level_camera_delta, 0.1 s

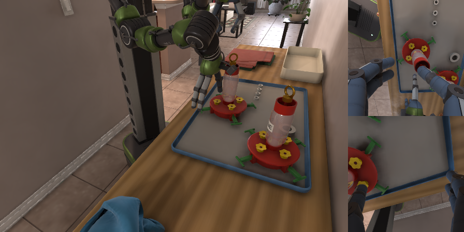R 104 359 622, -3 100 -3, -64 -4 -77, 126, tips 0 -76 146, 12 74 147, -12 74 147. L 184 185 819, 0 100 0, 82 0 -57, 38, tips 0 28 145, 12 -27 147, -12 -27 146. Base. Camera 510, -3 57 82, 100 5 0

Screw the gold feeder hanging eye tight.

R501501501t500500500i500500500m500500500 L499500501500500500499t500500500i500499500m500500500 B500500500
